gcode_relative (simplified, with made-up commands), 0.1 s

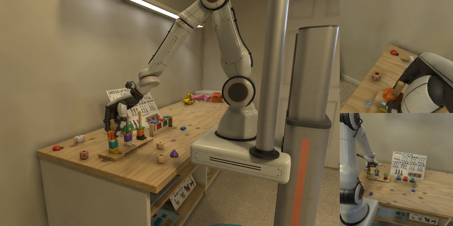R 573 156 116, 0 31 -95, 100 1 0, 10, tips 22 45 177, 22 88 178, 10 64 89, -15 61 80, -31 59 72. Base. Camera -113 870 415, 47 -86 -21, -88 -48 0

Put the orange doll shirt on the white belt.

G91 G1 X-0.1 Y0.0 Z1.2 A0.0 B0.0 C0.0 S10.8
M100 (thumb) -0.1 -2.3 0.4
M100 (index) -0.1 2.2 0.6
